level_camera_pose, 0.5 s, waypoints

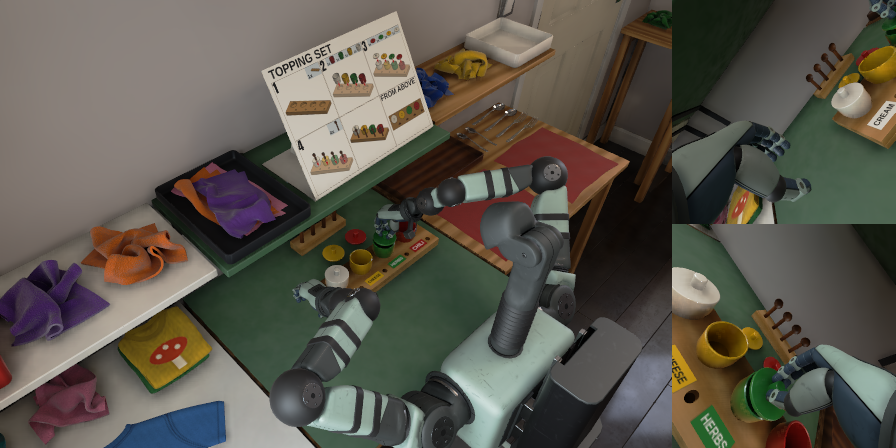R 124 1066 1091, -9 99 5, -81 -10 58, 9, tips 13 28 104, 17 49 105, 3 50 105, -10 44 102. L -62 1031 819, -15 97 21, 59 26 -77, 45, tips 13 -11 105, 18 -68 105, 3 -68 105, -10 -69 102. Base. Camera 1165, -1 69 73, 100 1 0
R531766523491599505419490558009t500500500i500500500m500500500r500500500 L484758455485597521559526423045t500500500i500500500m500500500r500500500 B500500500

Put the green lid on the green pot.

R530768523491599506419490558000t501511497i500494498m500496498r500501500 L484758455485597521559526423044t500501500m500499500
